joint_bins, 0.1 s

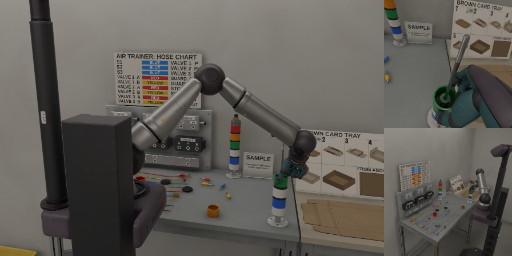R joints 55 51 -28 78 73 68 -75, 372 -475 179, 18 40 -90, 89 -45 -2, 31, tips 15 14 124, 15 75 125, 6 44 69, -10 41 61, -21 40 56. Torso joints 761. Base. Camera -801 -381 641, 95 20 -24, 21 -98 1

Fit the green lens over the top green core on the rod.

128 128 128 128 128 128 128 42 128 128 128 128 128 128 128 128 128 128 128 128 128 128 128 128 128 128 128
